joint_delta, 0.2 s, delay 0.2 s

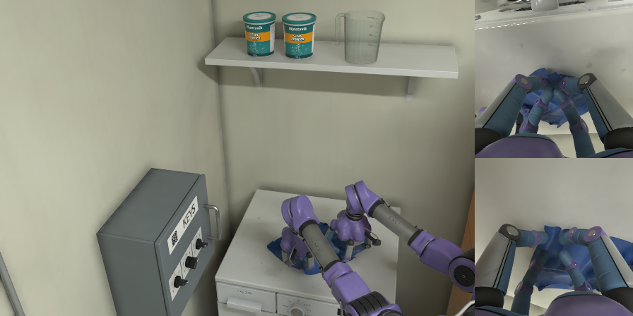R joints 46 -16 54 132 111 99, 754 -71 869, 17 3 -99, 57 82 12, 34, tips 0 -28 175, 25 0 174, 0 26 174, -26 0 174. L joints 48 -10 55 40 -114 -51, 767 97 893, 16 -19 -97, 11 98 -17, 5, tips 0 14 176, 12 -1 174, 0 -11 175, -10 1 174. Camera -308 838 2087, 77 -37 -51, -46 -88 -6

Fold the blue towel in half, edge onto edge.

R495498505500499501493t500503499i496500499m500496499r504500499 L500500500500500500495t500496498i495500498m500505497r504499498
